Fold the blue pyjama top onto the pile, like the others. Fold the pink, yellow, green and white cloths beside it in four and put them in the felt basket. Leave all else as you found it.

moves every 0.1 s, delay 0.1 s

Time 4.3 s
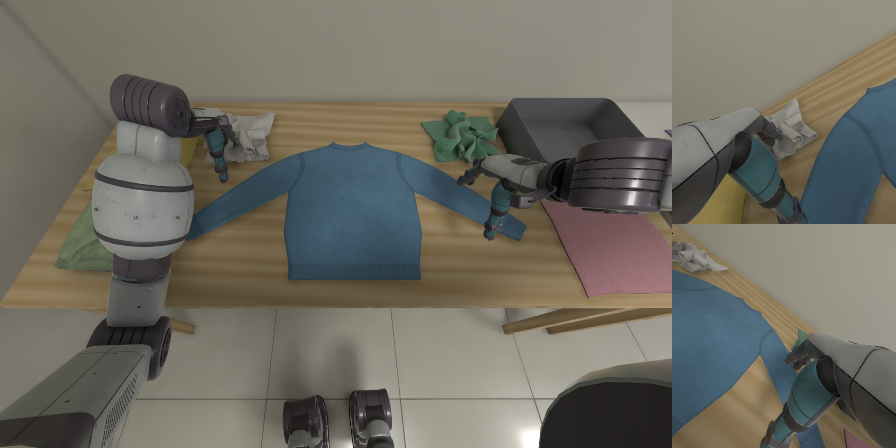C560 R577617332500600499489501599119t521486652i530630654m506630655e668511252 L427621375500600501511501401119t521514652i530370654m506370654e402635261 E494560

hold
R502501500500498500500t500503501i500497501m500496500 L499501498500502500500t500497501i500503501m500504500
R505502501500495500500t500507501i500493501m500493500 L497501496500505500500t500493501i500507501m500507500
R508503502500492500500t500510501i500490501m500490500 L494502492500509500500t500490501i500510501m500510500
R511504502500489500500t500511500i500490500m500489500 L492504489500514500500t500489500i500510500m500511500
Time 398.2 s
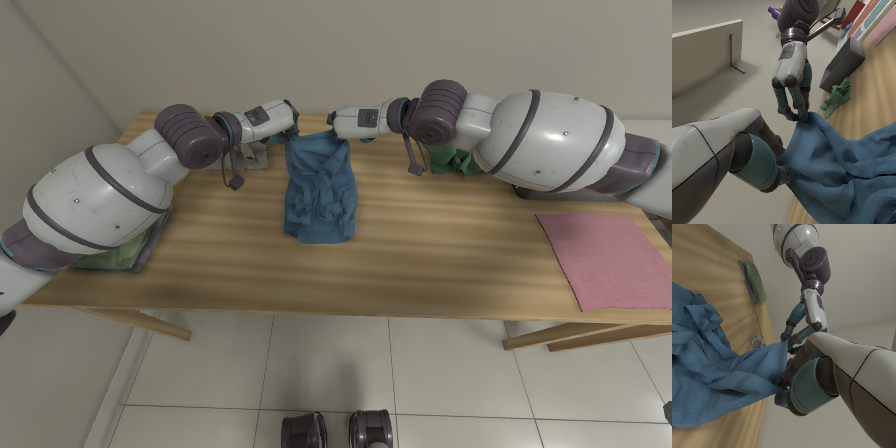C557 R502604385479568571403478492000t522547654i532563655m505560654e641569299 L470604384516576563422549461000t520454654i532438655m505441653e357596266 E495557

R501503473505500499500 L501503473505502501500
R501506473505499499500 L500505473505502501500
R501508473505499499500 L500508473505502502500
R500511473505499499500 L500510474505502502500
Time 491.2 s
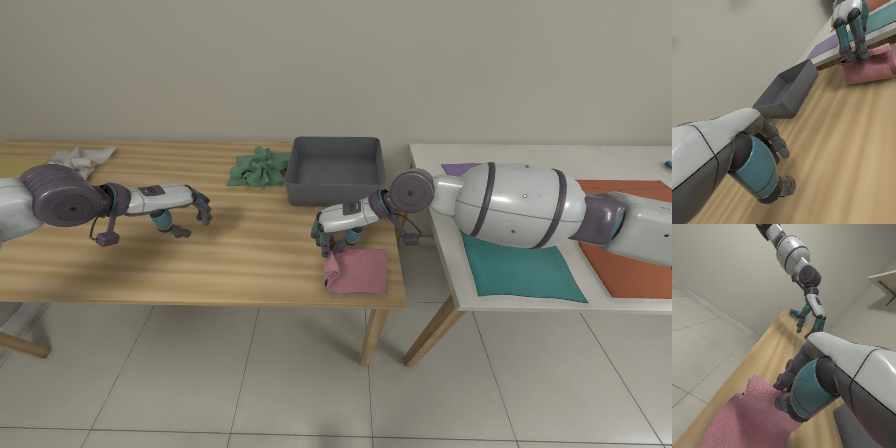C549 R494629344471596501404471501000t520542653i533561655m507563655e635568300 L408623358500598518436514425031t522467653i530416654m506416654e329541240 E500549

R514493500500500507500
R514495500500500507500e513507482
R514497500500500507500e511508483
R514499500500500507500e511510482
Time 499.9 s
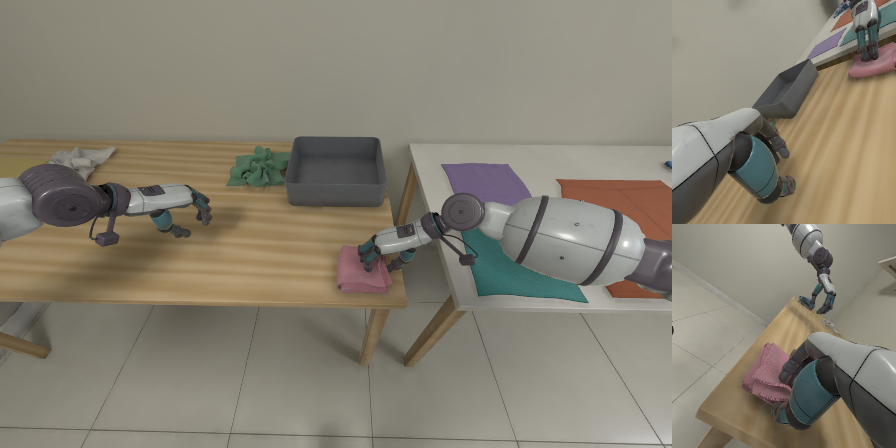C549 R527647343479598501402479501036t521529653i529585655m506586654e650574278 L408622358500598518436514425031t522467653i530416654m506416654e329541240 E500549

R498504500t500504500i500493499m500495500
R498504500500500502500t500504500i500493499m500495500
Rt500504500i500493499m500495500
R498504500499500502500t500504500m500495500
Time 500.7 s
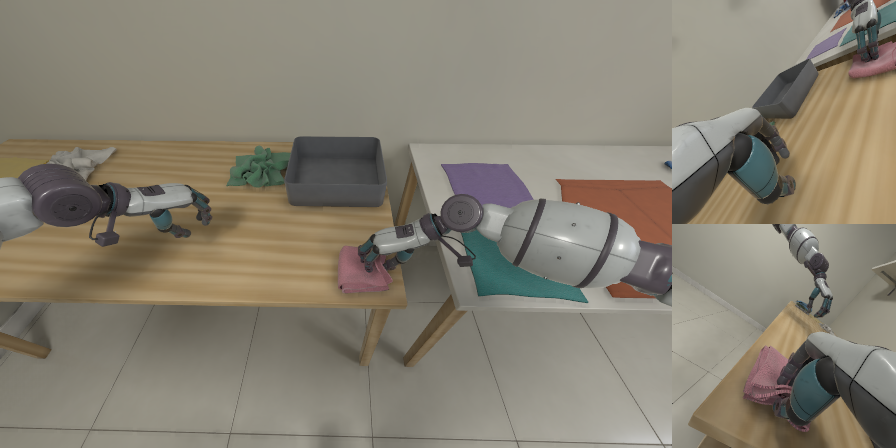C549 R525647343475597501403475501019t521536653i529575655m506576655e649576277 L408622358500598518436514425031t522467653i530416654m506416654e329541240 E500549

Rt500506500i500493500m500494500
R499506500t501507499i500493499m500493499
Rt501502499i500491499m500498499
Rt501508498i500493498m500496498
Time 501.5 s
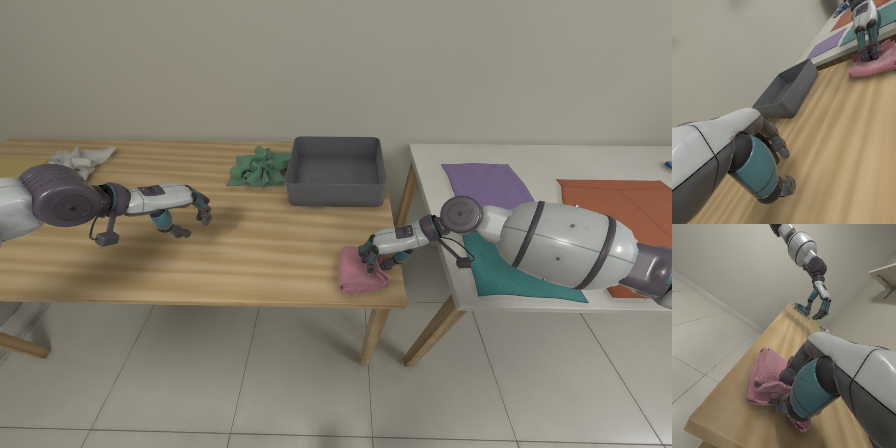C549 R524647343472596501404472501007t521542653i529567655m506570654e649577277 L408622358500598518436514425031t522467653i530416654m506416654e329541240 E500549

R501505500i500480491
Rm500490495
R501504500t504529489i502479491
R501500501
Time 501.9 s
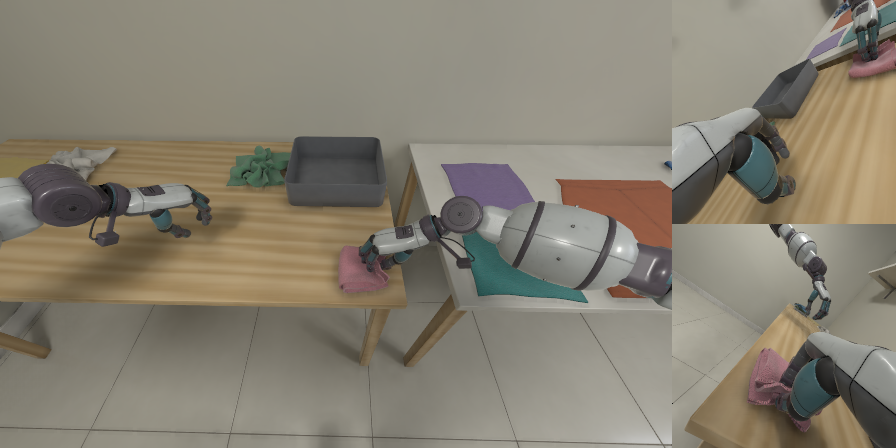C549 R524647343472596501404472501005t520542653i526567655m506569654e649577277 L408622358500598518436514425031t522467653i530416654m506416654e329541240 E500549

R500494500m501490496
R498487499i492484493
R497480500500500500500i490487494e503489502
R497476501500500501500t503530489i492485493m501491496
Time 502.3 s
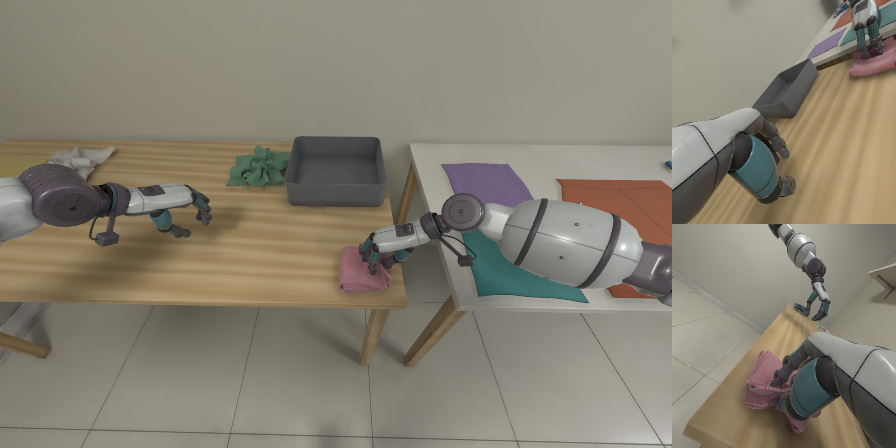C549 R524644342473596501404473501002t522542653i537562654m505568654e649576277 L408622358500598518436514425031t522467653i530416654m506416654e329541239 E500549

R497475501i497482492m501491496
R496476502500500502500i499481492
R495477504500500503500t505530489
R495478506
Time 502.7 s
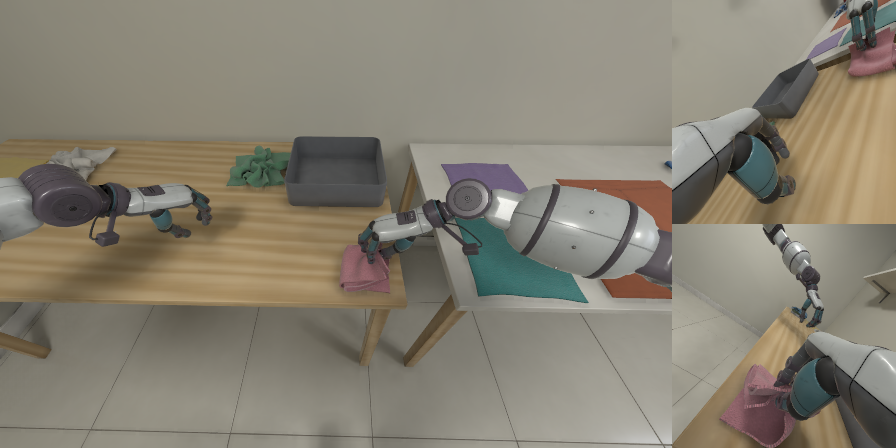C549 R523634343471596501404471501002t520543653i533564655m505567654e650572278 L408623358500598518436514425031t522467653i530416654m506416654e329541239 E500549

R495477508500500502500i496481492m501490496
R494477509500500503500e498493507
R494478509
R495482508500500502500t504532488i496481491m501490495
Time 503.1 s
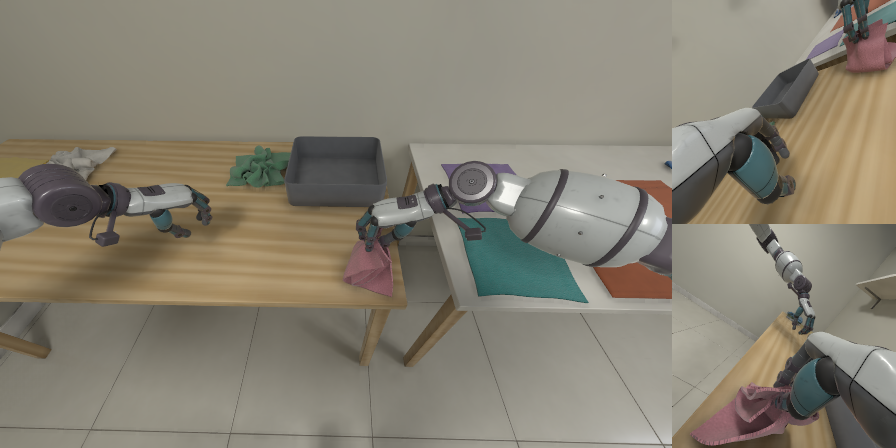C549 R520624346468595501405468501002t520542654i532563655m506567654e650570280 L408623358500598518436514425031t522467653i530416654m506416654e329541239 E500549

R496488506
R498494504t504532488
Ri493483493
hold
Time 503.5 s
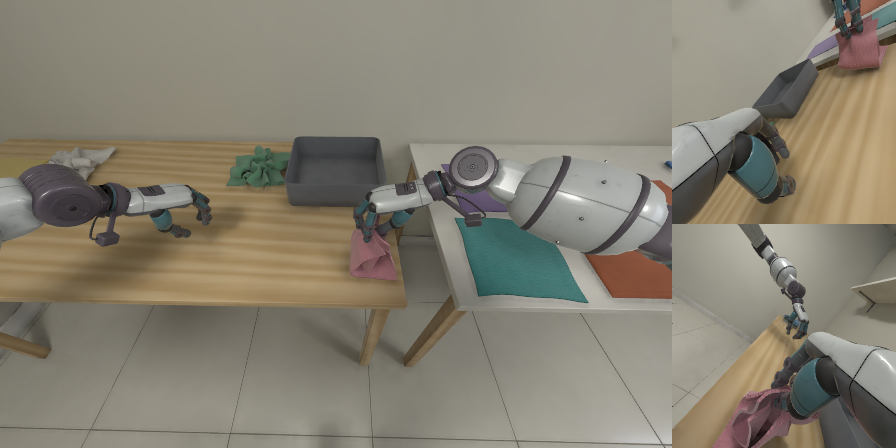C549 R518619349466594501406466502001t521542654i537561654m506567655e649569282 L408623358500598518436514425031t522467653i530416654m506416654e329541239 E500549

Ri491485493
Rt504533487i491486493m501489495
Ri493484492
Ri500480491
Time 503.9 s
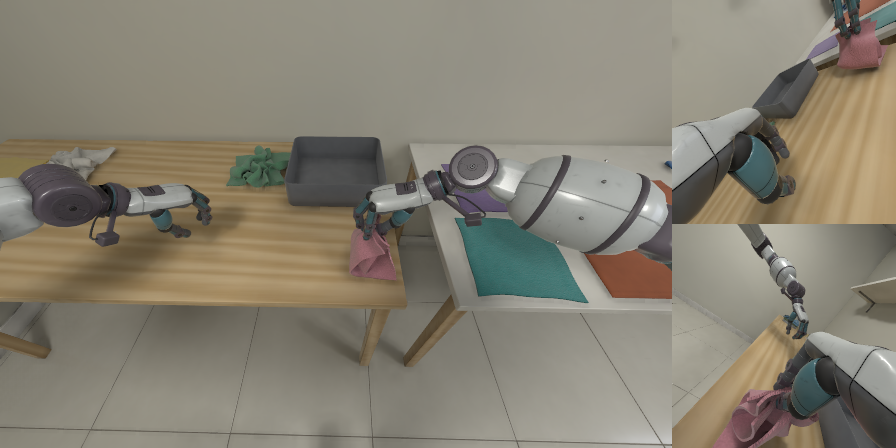C549 R518619349466594501406466502001t517543653i529562655m506567654e649569282 L408623358500598518436514425031t522467653i530416654m506416654e329541239 E500549

hold
Ri495482492
Ri497481491
hold
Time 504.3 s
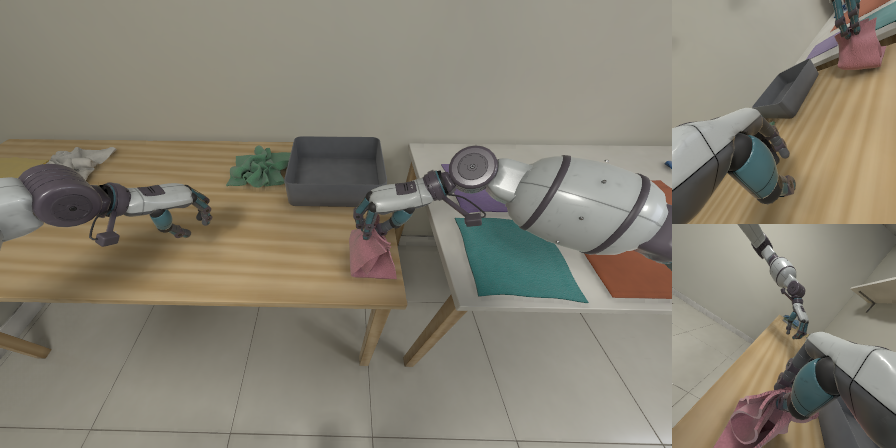C549 R518619349466594501406466501002t518542654i532562655m506567655e649569282 L408623358500598518436514425031t522467653i530416654m506416654e329541239 E500549

Ri494483492
Ri495482492
hold
hold
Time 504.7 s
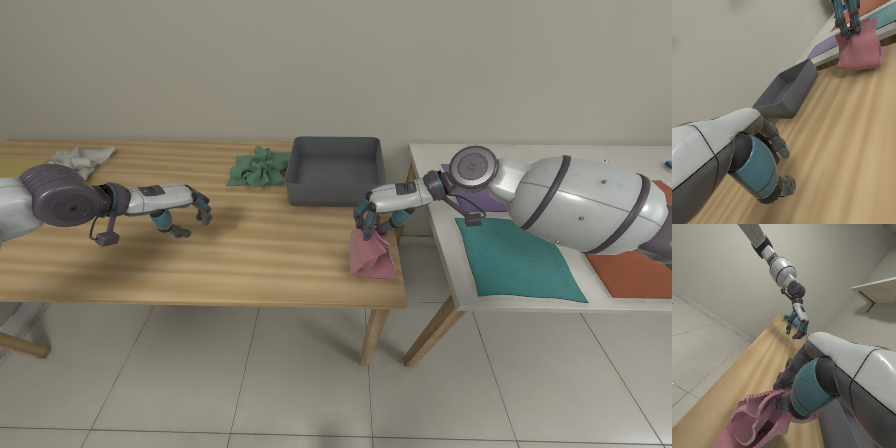C549 R518619349466594501406466501001t518543654i532562655m506567655e649569282 L408623358500598518436514425031t522467653i530416654m506416654e329541239 E500549

Ri499481491
hold
Rt507533488
hold
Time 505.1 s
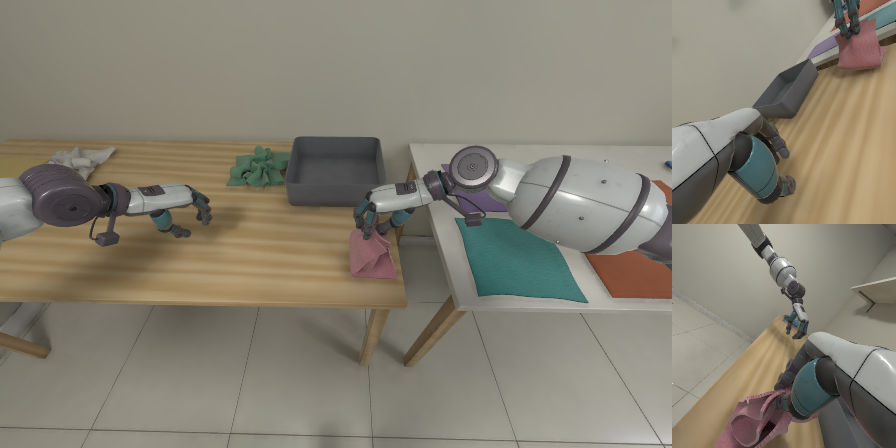C549 R518619349466594501406466501002t518542654i531562655m506567655e649569282 L408623358500598518436514425031t522467653i530416654m506416654e329541239 E500549

hold
hold
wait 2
R496502498
R492505496500499499500
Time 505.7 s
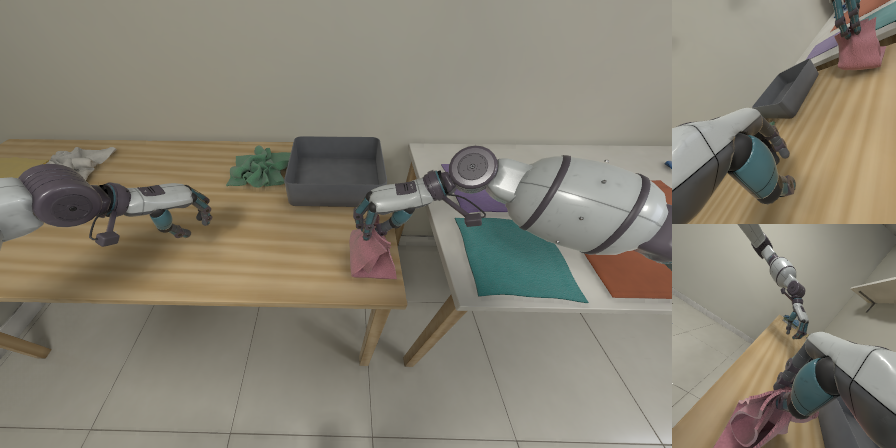C549 R518619349466594501406466501001t518543654i532562655m506567655e649569282 L408623358500598518436514425031t522467653i530416654m506416654e329541239 E500549

R488509494500499498500
R487511493500500498500
R492513492500500498500
R498515493500500498500
